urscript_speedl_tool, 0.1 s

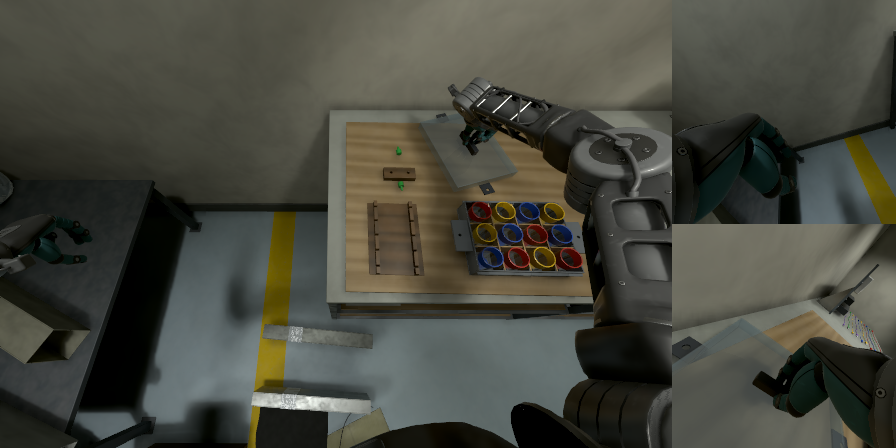R 432 638 575, 0 100 1, 96 0 29, 11, tips 15 33 124, 23 59 125, 6 59 125, -10 41 58. L -525 496 164, 0 100 0, 33 0 -94, 27, tips 15 -26 124, 23 -68 125, 6 -68 125, -10 -40 66. Base. Camera 696, 0 91 40, 100 0 0

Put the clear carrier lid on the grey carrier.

speedl(in_tool([-0.001, -0.002, -0.060, 0.00, 0.00, 0.00]), a=5) # right
rq_move(255) # right
set_thumb([0.000, 0.000, 0.000]) # right
set_index([0.000, 0.000, 0.000]) # right
set_middle([0.000, 0.000, 0.000]) # right
set_ring([0.000, 0.000, 0.000]) # right
speedl(in_tool([0.000, 0.000, 0.000, 0.00, 0.00, 0.00]), a=5) # left
rq_move(182) # left
set_thumb([0.000, 0.000, 0.000]) # left
set_index([0.000, 0.000, 0.000]) # left
set_middle([0.000, 0.000, 0.000]) # left
set_ring([0.000, 0.000, 0.000]) # left
set_base([0.000, 0.000, 0.00])
